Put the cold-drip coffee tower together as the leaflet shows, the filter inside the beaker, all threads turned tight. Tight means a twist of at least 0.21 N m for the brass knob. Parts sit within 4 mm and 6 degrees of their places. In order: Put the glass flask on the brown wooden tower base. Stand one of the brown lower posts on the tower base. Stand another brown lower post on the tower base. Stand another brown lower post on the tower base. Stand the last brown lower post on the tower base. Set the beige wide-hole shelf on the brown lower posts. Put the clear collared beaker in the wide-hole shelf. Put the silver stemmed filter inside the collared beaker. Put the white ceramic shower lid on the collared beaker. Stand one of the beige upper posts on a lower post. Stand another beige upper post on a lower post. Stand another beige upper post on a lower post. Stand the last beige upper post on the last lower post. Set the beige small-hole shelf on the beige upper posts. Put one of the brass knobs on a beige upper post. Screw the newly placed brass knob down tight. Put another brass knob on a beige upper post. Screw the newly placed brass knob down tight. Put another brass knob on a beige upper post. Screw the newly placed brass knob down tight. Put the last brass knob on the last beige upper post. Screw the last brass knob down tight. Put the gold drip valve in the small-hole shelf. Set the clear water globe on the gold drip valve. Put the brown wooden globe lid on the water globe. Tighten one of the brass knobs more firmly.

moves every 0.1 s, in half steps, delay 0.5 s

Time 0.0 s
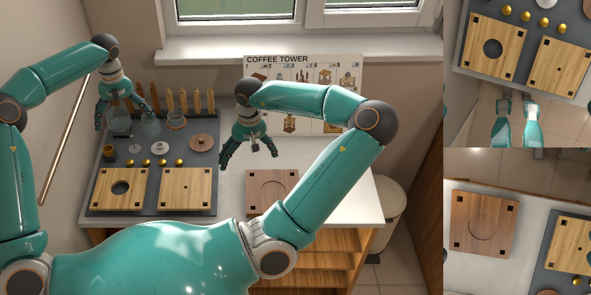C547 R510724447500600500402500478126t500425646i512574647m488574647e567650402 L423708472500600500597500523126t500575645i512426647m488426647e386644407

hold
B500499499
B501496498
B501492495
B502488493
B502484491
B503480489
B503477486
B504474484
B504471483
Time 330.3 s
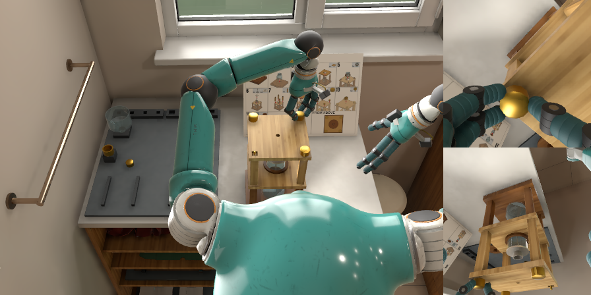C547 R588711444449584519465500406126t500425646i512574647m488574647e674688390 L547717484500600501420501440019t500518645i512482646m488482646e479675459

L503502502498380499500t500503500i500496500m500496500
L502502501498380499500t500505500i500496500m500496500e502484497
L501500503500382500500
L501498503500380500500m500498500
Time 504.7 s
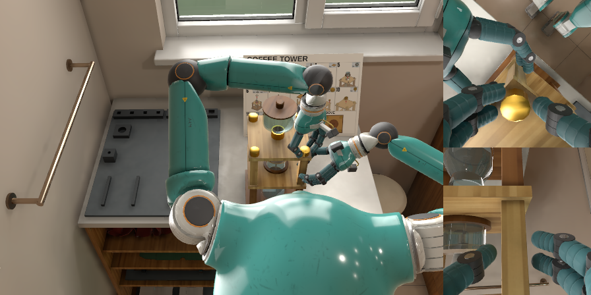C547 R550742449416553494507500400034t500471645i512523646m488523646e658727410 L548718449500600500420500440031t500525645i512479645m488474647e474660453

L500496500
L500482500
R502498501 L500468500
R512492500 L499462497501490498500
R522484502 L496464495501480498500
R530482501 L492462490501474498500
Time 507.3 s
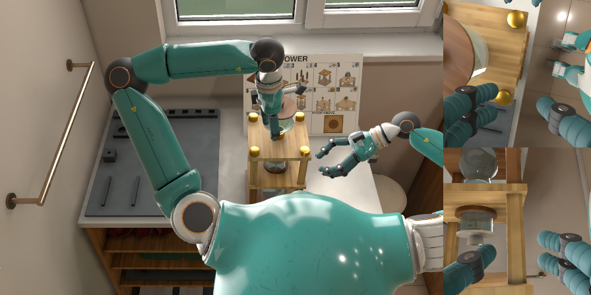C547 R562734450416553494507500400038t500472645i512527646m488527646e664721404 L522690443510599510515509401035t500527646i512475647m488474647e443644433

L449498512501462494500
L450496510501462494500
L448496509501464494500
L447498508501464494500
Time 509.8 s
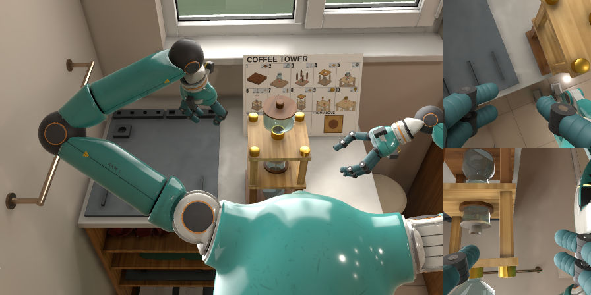C547 R575725446416554494507500400069t500456645i512542646m488542646e670715396 L483689451511597523590500457035t500527646i512475647m488474647e412656407

hold
hold
hold
hold
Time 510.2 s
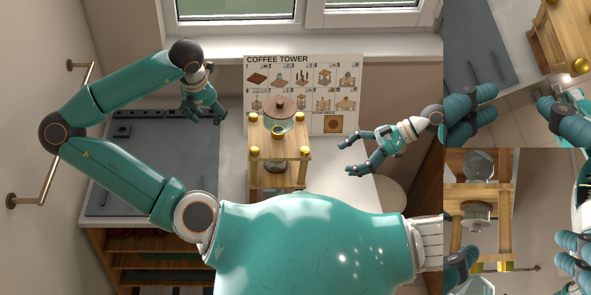C547 R577724446416553494507500400069t500456645i512543646m488543646e672714394 L483689452511597523590500457035t500527646i512475647m488474647e412656407

hold
hold
hold
hold
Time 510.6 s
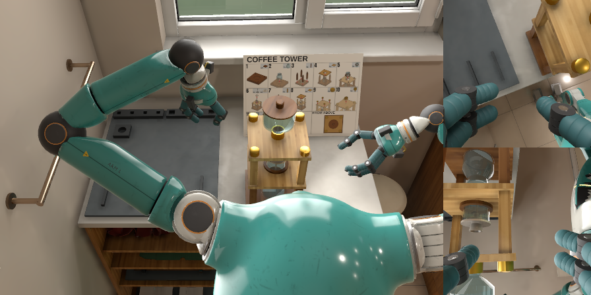C547 R577724446416553494507500400069t500456645i512543646m488543646e671714394 L483689452511597523590500457035t500527646i512475647m488474647e412656407

hold
hold
hold
hold
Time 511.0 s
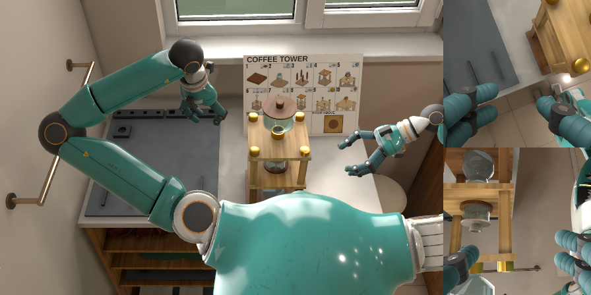C547 R577724446416553494507500400069t500456645i512543646m488543646e671714394 L483689452511597523590500457035t500527646i512475647m488474647e412656407

done
